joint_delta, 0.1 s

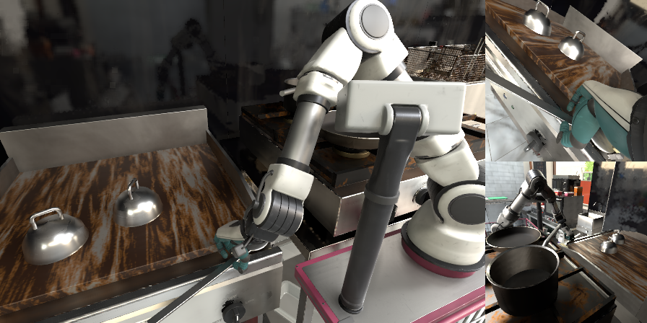R joints -45 37 49 124 -90 58 137, 417 404 -6, -2 3 -100, 94 34 0, 13, tips 17 27 107, 17 67 108, 7 44 74, -10 40 66. Camera -6 533 497, 83 -32 -46, -36 -93 -1

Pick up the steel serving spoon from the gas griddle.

R495505496500493503506499t500500500i500500500m500500500r500500499
